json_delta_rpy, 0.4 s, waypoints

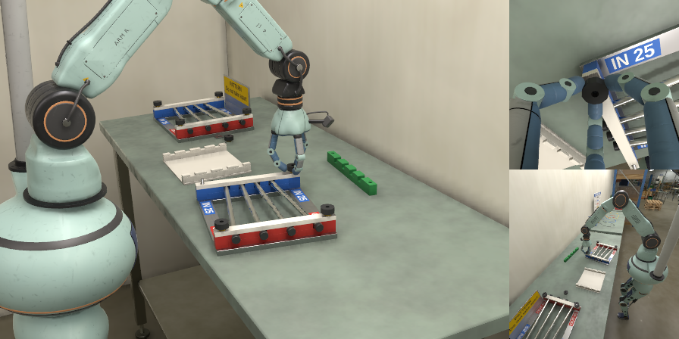R 515 14 66, 0 -1 -100, -90 -44 0, 23, tips 0 -20 145, 19 10 146, -14 10 145. Base. Camera -150 -1251 623, 38 85 -37, 91 -42 -4

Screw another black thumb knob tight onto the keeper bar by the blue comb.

{"arm": {"position": {"x": 1.7, "y": 0.1, "z": 0.6}, "rotation": {"roll": 0.2, "pitch": -0.1, "yaw": -12.1}, "grip": 0.06, "thumb": {"thumb_x": 0.0, "thumb_y": 6.1, "thumb_z": -3.1}, "index": {"index_x": -12.2, "index_y": -8.7, "index_z": -6.1}, "middle": {"middle_x": 9.2, "middle_y": -5.0, "middle_z": -4.4}}, "base": {"forward": 0.2, "left": 0.2, "turn_left": 0.0}}
